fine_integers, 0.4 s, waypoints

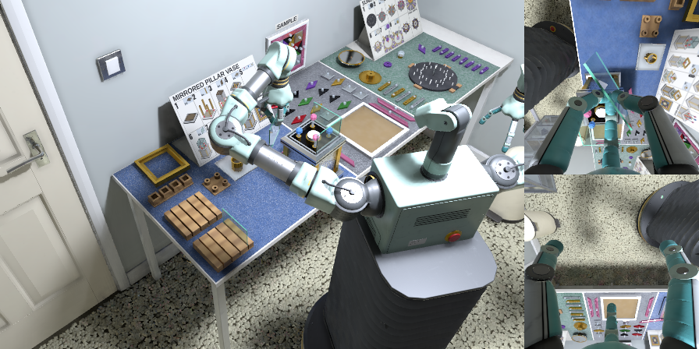R 304 -451 254, 0 0 -100, 0 100 0, 142, tips 0 -82 147, 71 41 147, -71 41 147. L 437 316 329, 2 2 -100, 48 88 3, 0, tips 0 9 147, 6 -5 147, -6 -5 146. Base. Camera -705 610 1329, 67 -15 -73, -21 -98 1
30372,-45101,25448,-3,-31396,17,14210,0,-8185,14667,7071,4081,14674,-7074,4082,14672,43690,31582,32891,7684,30292,373,48,0,909,14680,634,-467,14651,-610,-479,14582,0,0,0

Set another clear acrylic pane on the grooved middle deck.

30369,-45207,25399,-2,-31398,9,14210,0,-8180,14669,7068,4079,14675,-7068,4079,14675,55002,19550,39804,14772,27474,550,0,100,-389,13986,-328,522,13940,498,424,13807,4,-12,-2
